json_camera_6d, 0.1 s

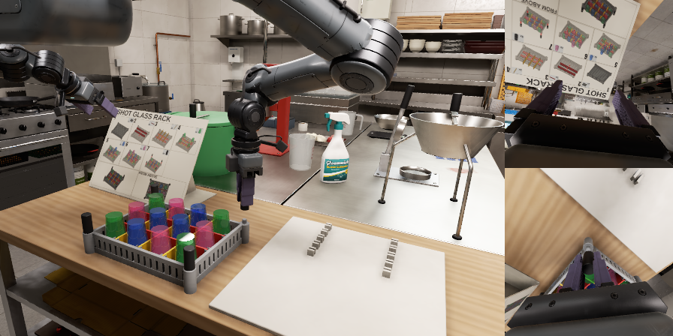R -18 76 856, -2 95 31, 38 29 -88, 20. L -479 -182 1093, 28 40 87, -92 -14 36, 94. Base. Camera 1307, 3 -95 -31
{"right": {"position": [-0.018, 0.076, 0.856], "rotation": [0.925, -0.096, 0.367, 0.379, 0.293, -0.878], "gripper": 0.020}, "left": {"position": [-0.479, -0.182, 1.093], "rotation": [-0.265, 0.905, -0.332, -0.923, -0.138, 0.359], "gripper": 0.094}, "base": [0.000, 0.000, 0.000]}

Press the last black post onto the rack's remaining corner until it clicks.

{"right": {"position": [-0.018, 0.076, 0.856], "rotation": [0.925, -0.096, 0.367, 0.379, 0.294, -0.877], "gripper": 0.001}, "left": {"position": [-0.479, -0.182, 1.093], "rotation": [-0.265, 0.905, -0.332, -0.923, -0.138, 0.359], "gripper": 0.094}, "base": [0.000, 0.000, 0.000]}
